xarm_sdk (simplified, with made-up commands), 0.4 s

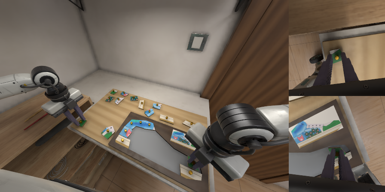R 292 -131 50, 0 0 -100, -69 -73 0, 10. L 347 414 40, 0 0 -100, 98 -18 0, 24. Base. Camera 151 20 467, 72 18 -67, 24 -97 0
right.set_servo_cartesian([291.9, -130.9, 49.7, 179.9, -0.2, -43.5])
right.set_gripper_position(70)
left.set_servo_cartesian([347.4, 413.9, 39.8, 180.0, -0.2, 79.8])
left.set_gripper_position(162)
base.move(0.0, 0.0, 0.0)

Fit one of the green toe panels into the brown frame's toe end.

right.set_servo_cartesian([289.4, -140.8, 43.7, 179.8, -0.2, -43.6])
right.set_gripper_position(0)
left.set_servo_cartesian([347.4, 413.9, 35.8, 179.9, -0.2, 79.8])
